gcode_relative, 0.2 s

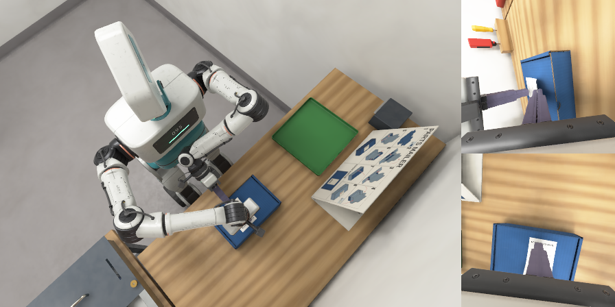R 532 -42 102, 4 13 -99, -5 -99 -13, 0. L 448 -49 102, 81 -4 -59, -59 3 -81, 0. Base. Camera 655 -132 1212, -30 20 -93, 72 69 -8

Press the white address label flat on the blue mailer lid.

T1 G91 G1 X0.3 Y2.5 Z-11.1 A0.4 B0.1 C-0.1 S0.5
T2 G91 G1 X-0.7 Y0.3 Z-0.3 A0.0 B-0.1 C0.1 S16.2
